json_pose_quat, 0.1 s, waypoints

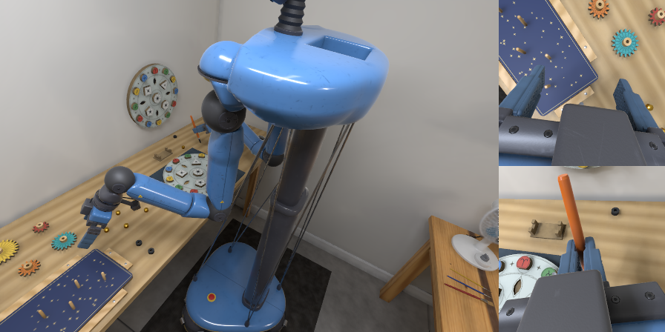R 517 -259 147, 82 23 -53, 27 -96 0, 11. L 356 487 187, 36 38 -85, 72 -70 0, 94. Base. Camera -219 734 880, 29 -74 -61, -87 -46 15
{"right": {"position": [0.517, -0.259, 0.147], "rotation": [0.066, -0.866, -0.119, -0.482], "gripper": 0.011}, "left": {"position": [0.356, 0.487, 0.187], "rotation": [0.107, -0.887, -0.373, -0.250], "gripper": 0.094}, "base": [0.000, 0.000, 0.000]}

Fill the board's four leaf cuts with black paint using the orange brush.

{"right": {"position": [0.499, -0.115, 0.132], "rotation": [0.070, -0.865, -0.124, -0.482], "gripper": 0.000}, "left": {"rotation": [0.108, -0.887, -0.372, -0.249]}}
